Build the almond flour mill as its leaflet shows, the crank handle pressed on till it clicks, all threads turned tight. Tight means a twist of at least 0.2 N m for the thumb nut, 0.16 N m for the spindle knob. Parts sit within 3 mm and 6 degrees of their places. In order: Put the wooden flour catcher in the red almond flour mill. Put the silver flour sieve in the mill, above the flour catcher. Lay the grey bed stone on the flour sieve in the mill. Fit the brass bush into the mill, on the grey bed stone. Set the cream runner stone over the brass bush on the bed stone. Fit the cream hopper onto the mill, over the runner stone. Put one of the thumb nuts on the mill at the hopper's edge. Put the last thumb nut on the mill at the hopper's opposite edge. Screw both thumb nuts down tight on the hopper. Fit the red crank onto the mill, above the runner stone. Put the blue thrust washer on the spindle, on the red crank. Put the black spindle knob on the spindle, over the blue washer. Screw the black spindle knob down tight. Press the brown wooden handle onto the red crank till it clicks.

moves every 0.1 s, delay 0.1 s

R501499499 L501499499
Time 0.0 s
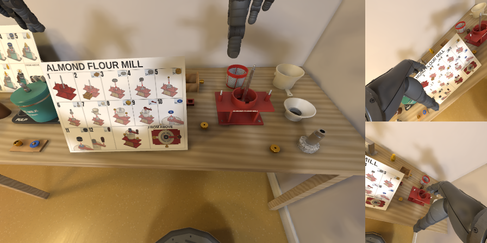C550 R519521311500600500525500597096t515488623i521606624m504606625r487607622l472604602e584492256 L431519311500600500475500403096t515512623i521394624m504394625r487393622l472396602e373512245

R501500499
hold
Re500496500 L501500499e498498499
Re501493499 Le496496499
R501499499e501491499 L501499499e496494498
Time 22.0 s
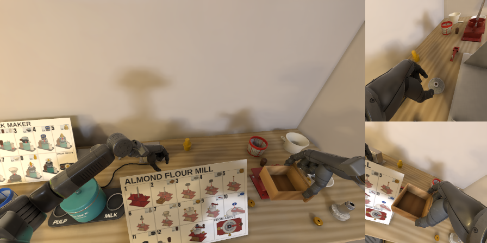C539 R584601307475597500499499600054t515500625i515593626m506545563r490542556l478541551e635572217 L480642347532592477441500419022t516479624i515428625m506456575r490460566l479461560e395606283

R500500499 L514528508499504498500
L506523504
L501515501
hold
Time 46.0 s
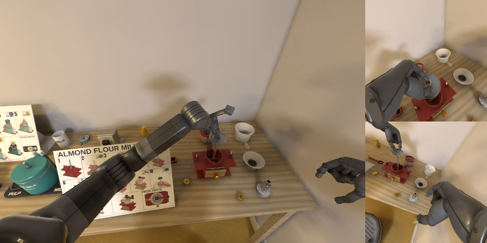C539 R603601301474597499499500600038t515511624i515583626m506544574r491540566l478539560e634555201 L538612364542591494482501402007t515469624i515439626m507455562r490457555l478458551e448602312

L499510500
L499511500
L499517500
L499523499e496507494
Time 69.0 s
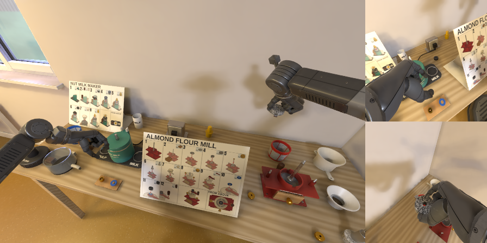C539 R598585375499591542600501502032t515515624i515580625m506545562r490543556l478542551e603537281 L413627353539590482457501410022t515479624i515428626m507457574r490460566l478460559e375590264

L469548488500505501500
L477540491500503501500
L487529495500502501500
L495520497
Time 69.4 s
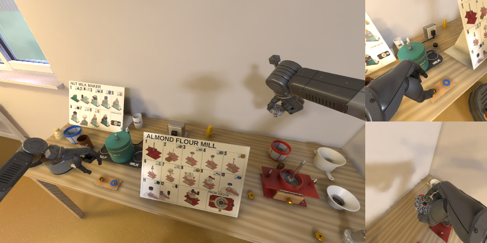C539 R598585376499591542600500502032t515515624i515580625m506545562r490543556l478542551e603537281 L400647348538590479451500413022t515479624i515428626m507457574r490460566l478460559e379597263

L500510498
L501503499
hold
hold
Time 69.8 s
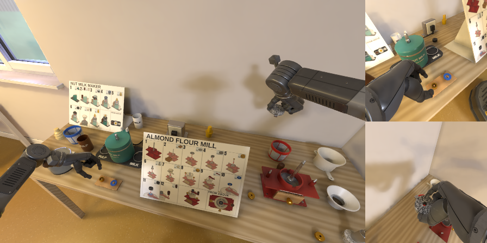C539 R598585375499591542600501502032t515515624i515580625m506545562r490543556l478542551e603537281 L399653348537591479450500413022t515479624i515428626m507457574r490460566l478460559e381599263

hold
hold
hold
L501497499
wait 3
L503503498
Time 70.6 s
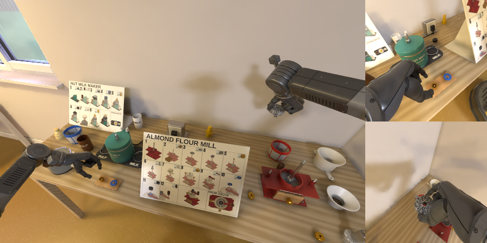C539 R598585376499591542600500502032t515515624i515580625m506545562r490543556l478542551e603537281 L399653348537591479451500413022t515479624i515428626m507457574r490460566l478460559e381599263

L507509496
L510515494
L511518494501500500500
L509518495
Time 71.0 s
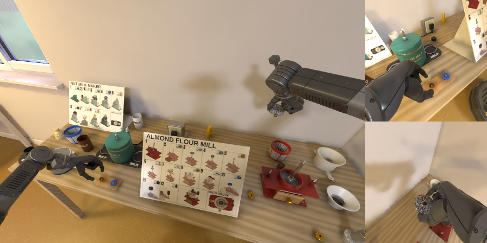C539 R598585376499591542600500502032t515515624i515580625m506545562r490543556l478542551e603537281 L402657347537591479451500413022t515479624i515428626m507457574r490460566l478460559e382601262

L505516497
L502512498
L501509499
L501505499
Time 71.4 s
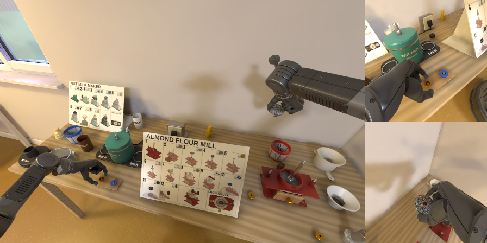C539 R598585376499591542600500502032t515515624i515580625m506545562r490543556l478542551e603537281 L403664346537591479451500413022t515479624i515428626m507457574r490460566l478460559e384604262

hold
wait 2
L500498499t500495500i500506500
L499498500
Lt500495500i500506500
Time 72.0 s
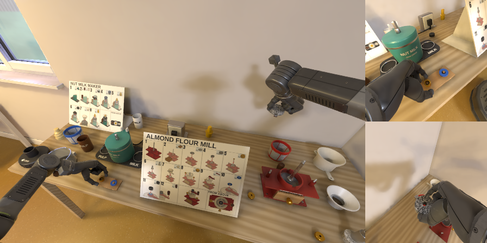C539 R598585376499591542600500502032t515515624i515580625m506545562r490543556l478542551e603537281 L403665346537591480451500413020t515478624i515429626m507457574r490460566l478460559e385605262

Lt500496500i500506500
Lt500496500i500506500
Lt500496500i501507500
Lt500496500i501507500
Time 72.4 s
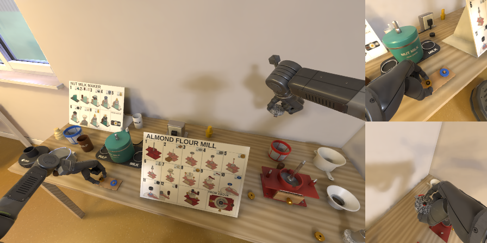C539 R598585376499591542600500502032t515515624i515580625m506545562r490543556l478542551e603537281 L403665346537591480451500413010t515472624i515437626m507457574r490460566l478460559e385605263

Lt500497499i500504498
Lt501493498i501507497m500500498r500500498l501500499
Lt501488496i501511495m500500497r500500497l501500497
Lm500500497
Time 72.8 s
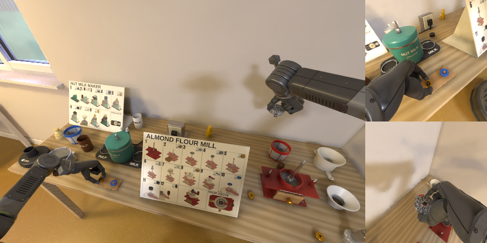C539 R598585376499591542600500502032t515515624i515580625m506545562r490543556l478542551e603537281 L403665346537591480451500413008t515471624i516440625m507456573r490460565l479460559e385605263

Lt501488497i502511497m500500497r500500497l501500498
Lm500500497r500500497l500500498
Lm500500497l500500498
Lm500500497r500500497l500500498
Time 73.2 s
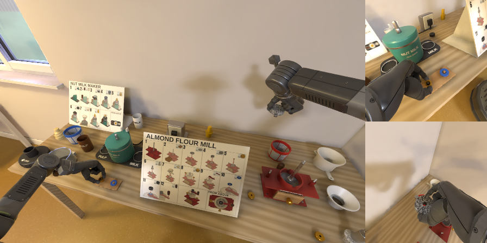C539 R598585376499591542600500502032t515515624i515580625m506545562r490543556l478542551e603537281 L403665346537591480451500413007t515470624i516440626m507456570r490460562l479460556e385605262

hold
Lt502489497m500500497r500500497l500499498
hold
Lm500500497r499499498l500499498
hold
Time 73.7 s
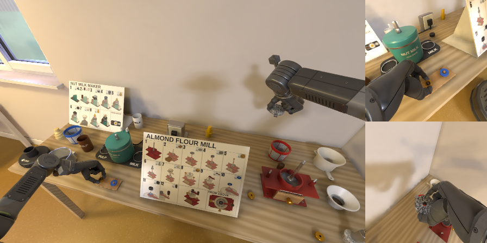C539 R598585376499591542600500502032t515515624i515580625m506545562r490543556l478542551e603537281 L403665346537591480451500413007t515470624i516440626m507456565r490460558l479459552e385605262

hold
L501491499m500499499r500499499l500499499
L501483499e492490498
L500473499
L500466499t502489497r500498499
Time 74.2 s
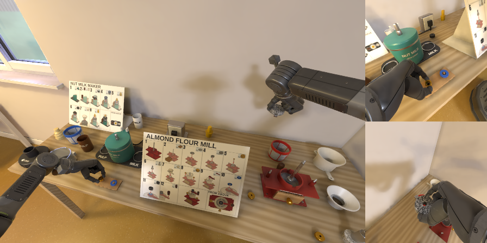C539 R598585376499591542600500502032t515515624i515580625m506545562r490543556l478542551e603537281 L403662346537591480451500413007t515470624i516440626m507455563r490458556l478458551e383604262

L500454499
L501443499
L501435498
L501432498
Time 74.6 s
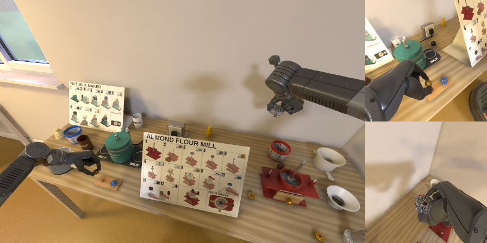C539 R598585376499591542600500502032t515515624i515580625m506545562r490543556l478542551e603537281 L403642346537591480451501413007t515470624i516440626m507455563r490457556l478458551e376593259

L501431498
L501431499
L501431499
L501432499
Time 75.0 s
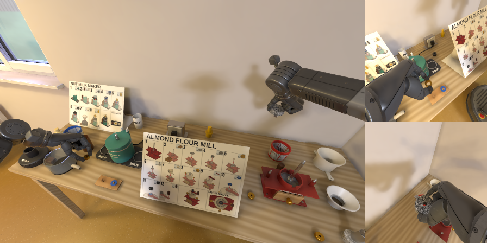C539 R598585376499591542600500502032t515515624i515580625m506545562r490543556l478542551e603537281 L403618346537591480451501413007t515470624i516440626m507455563r490457556l478458551e373586260

L501435499e493472510
L501441499e494472510
L501456498e496478508
L500471498
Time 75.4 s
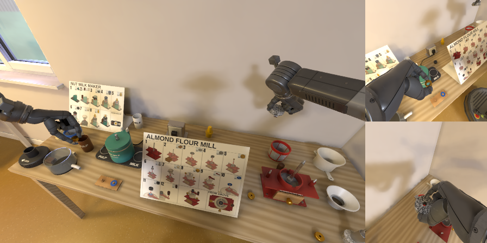C539 R598585376499591542600500502032t515515624i515580625m506545562r490543556l478542551e603537281 L403590346537591480451501413007t515470624i516440626m507455563r490457556l478458551e370573264

L500486498
hold
L501499499
hold
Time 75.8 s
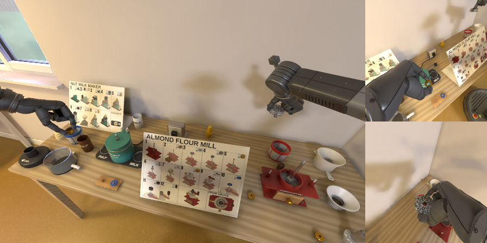C539 R598585376499591542600500502032t515515624i515580625m506545562r490543556l478542551e603537281 L403585346537591480451501413007t515470624i516440626m507455563r490457556l478458551e369572265

hold
Lt503489497
hold
L501499498
hold
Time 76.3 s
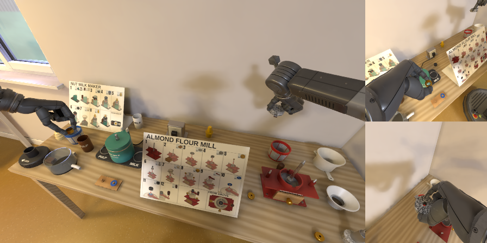C539 R598585376499591542600500502032t515515624i515580625m506545562r490543556l478542551e603537281 L403585346537591480451501413007t516470624i516440626m507455563r490457556l478458551e369571265

hold
B500499496
B501495484
B501490466
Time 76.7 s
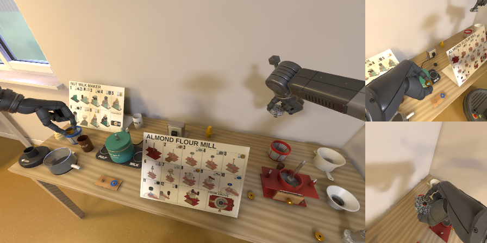C539 R598585376499591542600500502032t515515624i515580625m506545562r490543556l478542551e603537281 L403585346537591480451501413007t517470624i516440626m507455563r490457556l478458551e370572265

B501485449
B501481437
L503498498 B502479431
B502478430
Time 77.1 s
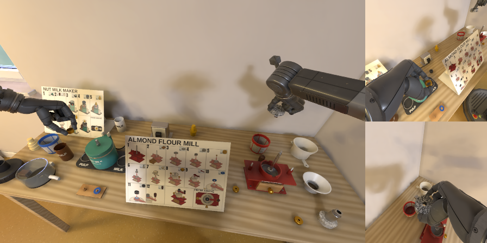C539 R599585375499591542600500502032t515515624i515580625m506545562r490543556l478542551e604537281 L404585346537591480451501413007t517470624i516440626m507455563r490457556l478458551e370572264

B502480435
B501483445
B501488459
B501493476
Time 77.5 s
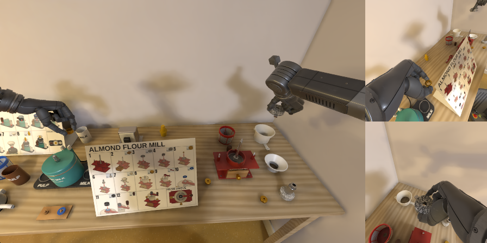C539 R598586375498591542600501502032t515515624i515580625m506545562r490543556l478542551e602537281 L403585346537591479450500413007t517470624i516440626m507455563r490457556l478458551e368572264

hold
hold
hold
hold
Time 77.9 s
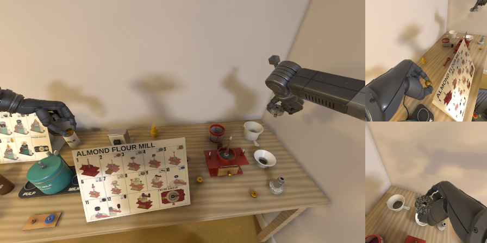C539 R598585376498591542600501502032t515515624i515580625m506545562r490543556l478542551e603537281 L403585346537591479450500413007t517470624i516440626m507455563r490457556l478458551e369572265

hold
hold
R495503495500497500500
R486508491500493500500
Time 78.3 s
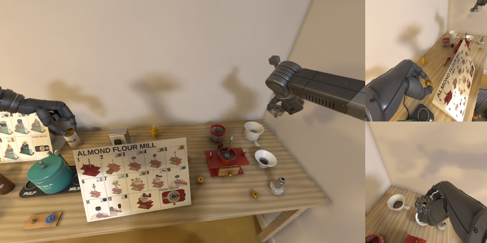C539 R598585376499591542600501502032t515515624i515580625m506545562r490543556l478542551e603537281 L403585346537591480451500413007t517470624i516440626m507455563r490457556l478458551e369572265

R473516484500487500500 Lt500489497
R464523479500481500500
R456530474500477500500
R453532473500476501500e512510492
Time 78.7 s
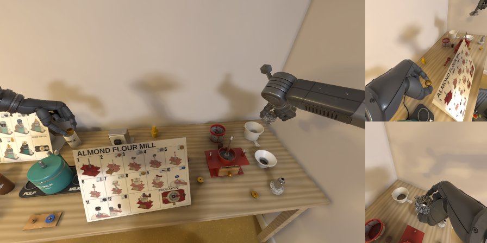C539 R588592370492591541598500519032t515515624i515580625m506545562r490543556l478542551e608539278 L403585346537591480451501413007t516470624i516440626m507455563r490457556l478458551e369572265

R454532473500476501500e509510494
R457528476500477501500e505509497 L500499499
R469521481500483500500e502507499
R479513488500489500500
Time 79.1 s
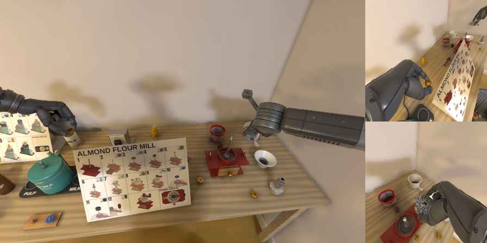C539 R569605360479591536587500550032t515515624i515580625m506545562r490543556l478542551e612544276 L403586346537591480451500413007t515470624i516440626m507455563r490457556l478458551e369572265

R491505494
R498501497500498501500
hold
hold
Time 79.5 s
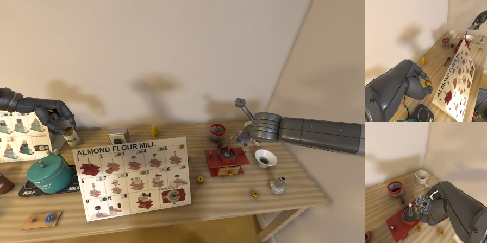C539 R563608357475591534581501558032t515515624i515580625m506545562r490543556l478542551e612544275 L403585346537591480451501413007t515470624i516440626m507455563r490457556l478458551e369571265

hold
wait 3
R501498500 Lt502489497
hold
hold
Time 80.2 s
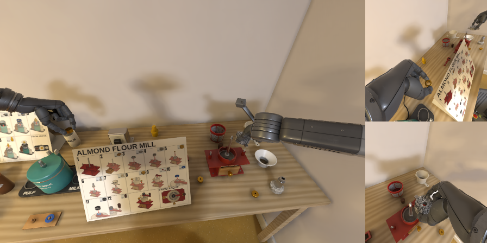C539 R563608357475591534581501558032t515515624i515580625m506545562r490543556l478542551e612544275 L403585346537591480451501413007t515470624i516440626m507455563r490457556l478458551e369571265

R501499499
hold
hold
Re501507500 Le501500500
Re503519499
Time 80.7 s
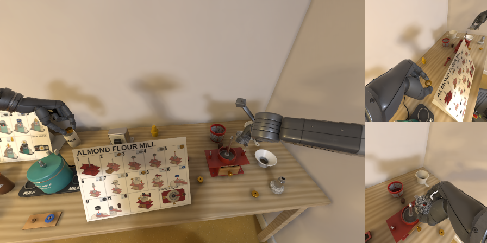C539 R563608357475591534581501558032t515515624i515580625m506545562r490543556l478542551e612544275 L403585346537591480451501413007t516470624i516440626m507455563r490457556l478458551e369571265

Re506531497
Re504537497 Le499499499
Re502538497
Re500533497
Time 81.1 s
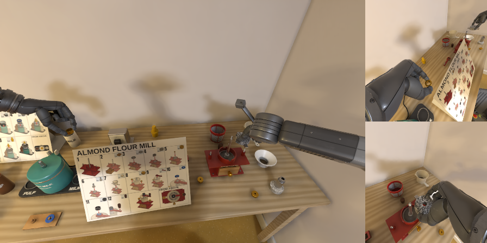C539 R563609357475591534581501558032t515515624i515580625m506545562r490543556l478542551e614556274 L403585346537591479451500413007t516470624i516440626m507455563r490457556l478458551e369572265

Re498534497
Re495536497
Re493536497
Re491535497
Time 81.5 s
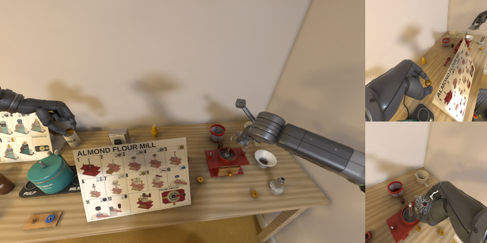C539 R563609358475591534581501558032t515515624i515580625m506545562r490543556l478542551e614570273 L403585346537591480451501413007t516470624i516440626m507455563r490457556l478458551e369572265

Re489534497
Re487532497
hold
R501499499
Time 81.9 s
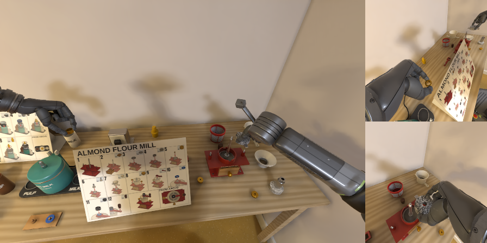C539 R563609358474591534581501558032t515515624i515580625m506545562r490543556l478542551e609585271 L403585346537591480451501413007t516470624i516440626m507455563r490457556l478458551e369572265

hold
hold
R500499500
R496499504
R491499510 Lt503489497
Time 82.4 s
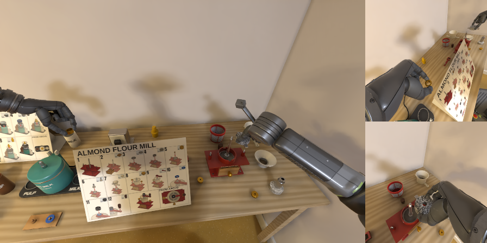C539 R563609358475591534581501558032t515515624i515580625m506545562r490543556l478542551e609585271 L403585346537591480451501413007t516470624i516440626m507455563r490457556l478458551e369572265

R485500516500500499500
R483501520t503527494
R487504516
R493507509
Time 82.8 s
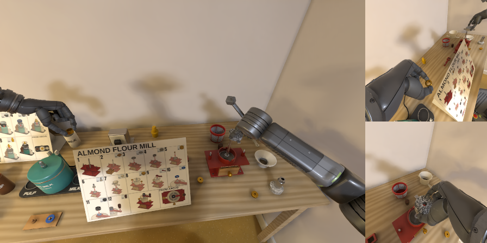C539 R557609365475591534581500558032t515515624i515580625m506545562r490543556l478542551e603585277 L403586346537591480451501413007t517470624i516440626m507455563r490457556l478458551e369572265

R498510502
R500512499
R501511499
R501510499
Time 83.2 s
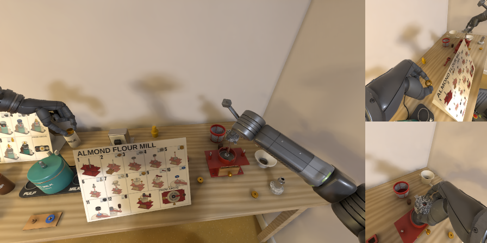C539 R556614366475591534581500558032t515515624i515580625m506545562r490543556l478542551e600587278 L403585346537591480451501413007t517470624i516440626m507455563r490457556l478458551e369572265

R501510499
R501512499
R501518499
R500525499
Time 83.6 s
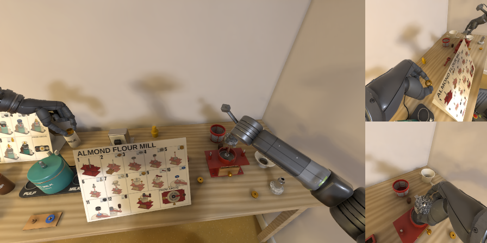C539 R556619367475591534581500558032t515515624i515580625m506545562r490543556l478542551e600589277 L403586346537591480451501413007t517470624i516440626m507455563r490457556l478458551e370572265

R501530499 Lt500489497
R501531499
R501530499e497510495
R501528499e497509496
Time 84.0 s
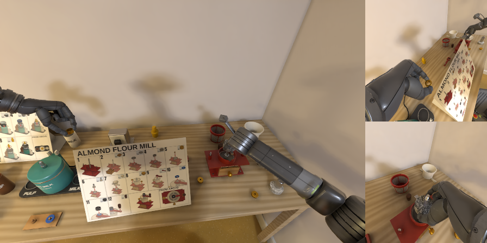C539 R556632367475591534581500558032t516515624i515580625m506545562r490543556l478542551e598594274 L403585346537591480451501413007t516470624i516440626m507455563r490457556l478458551e369572265

R501521499e498507497
R500515498
R500509499
R501507499
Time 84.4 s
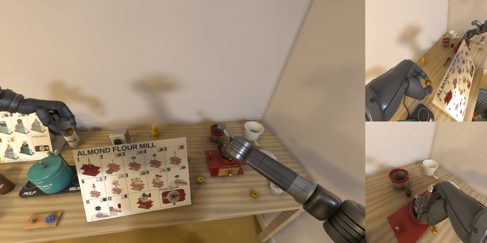C539 R556640366475591534581500558032t516515624i515580625m506545562r490543556l478542551e597597273 L403585346537591480451501413007t516470624i516440626m507455563r490457556l478458551e369572265

R501504499
hold
hold
hold
Le502505502
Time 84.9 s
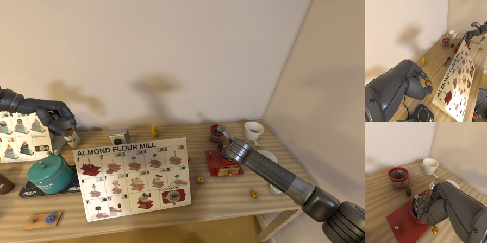C539 R556642366475591534581500558032t516515624i515580625m506545562r490543556l478542551e597598273 L403585346537591480451501413007t516470624i516440626m507455563r490457556l478458551e369572265

Le504511505
Le505514506
Le506515507
Le507515508
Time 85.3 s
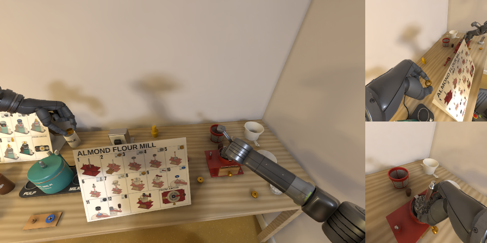C539 R556642366475591534581500558032t516515624i515580625m506545562r490543556l478542551e597598273 L403585346537591480451501413007t516470624i516440626m507455563r490457556l478458551e371577267

R501499499t500515498i501485498 L505498500e506512507
Rt500501500i500499500 L513499501500499500500e504508505
Rt500499500i500501500 L527499503500498500500e503505504
Rt500499500i500501500 L545499506500497500500e503503507
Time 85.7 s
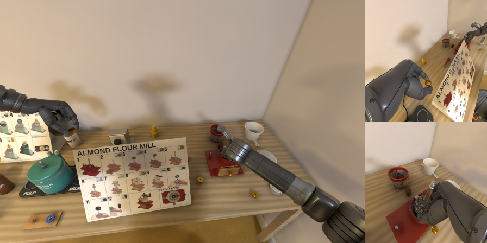C539 R556642366475591534581500558035t515514624i515581625m506545562r490543556l478542551e597598273 L406585347537591480451501413007t516470624i516440626m507455563r490457556l478458551e373580269

Rt500499500i500501500 L559498508500496500500e502497510
Rt500498500i500502500 L568498510500495500500e501489514
R501496499t500492500i500507500m500499504r500499502l500499502 L571498510501495500500e503486519
R502491498t500493500m500498507r500498506l500499503 L572499511501495500500e511496529
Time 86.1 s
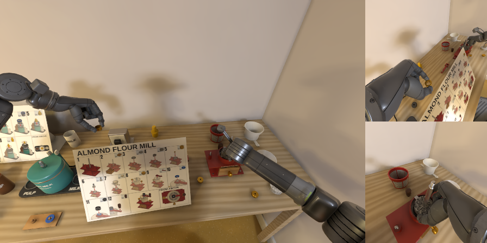C539 R556642366475591534581500558038t515511624i515583625m506545563r490543556l478542551e597598273 L430585350538591481456500410007t516470624i516440626m507455563r490457556l478458551e374578273

R506485493t500496500i500502500m500498507r500499504 L571499511501495499500e523511539
R514481482m500500506r500497504l501498504 L572498511500494499500
R521479470499496500500m500501505r500498504 L573500511500494499500
R524476461499489499500l501499503 L572502510501495500500
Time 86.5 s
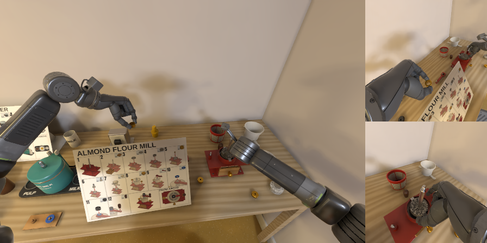C539 R559636362475591534581500559045t515506624i515587625m506543571r490540562l478539556e601597271 L458586354539591484462500407007t516470624i516440626m507455563r490457556l478458551e382581287

R525471455499481497500e548478463 L572507510501495500500
R525468451498476496500r500500502l500500502 L570511509501495500500
R526466448497473495500 L569516510501495500500
R525466448497471495500r500501501 L566519510501495500500
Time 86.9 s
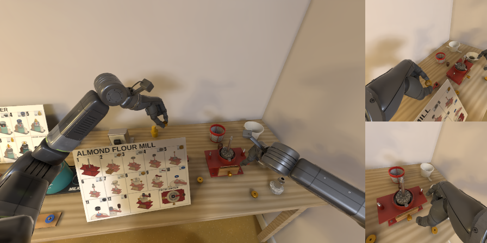C539 R569623341471593523559498580045t515506624i515587625m506544574r491539565l479539559e622586251 L490590359540591487469500405007t516470624i516440626m507455563r490457556l478458551e406589307

R525465447497471496500r500501501 L566522510500495499500
R525465447497471496500 L566522510500495499500
R523466449498472496500 L566522510500494500500
R522467452498473496500 L566523510501494500500
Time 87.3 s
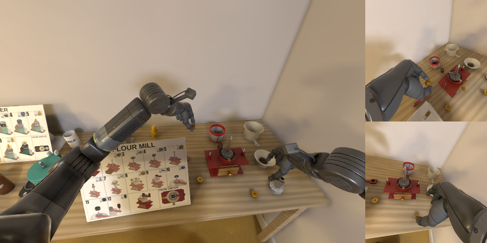C539 R578611322471595510528499596045t515506624i515587625m506544574r491540566l479539559e632574233 L514598363541591489475500403007t516470624i516440626m507455563r490457556l478458551e423593313

R518472459498477497500 L564523510501495500500
R512479471498484498500 L561522510501495500500
R506487483499491499500 L551518509500496500500e544494503
L536513507500497499500e530493502
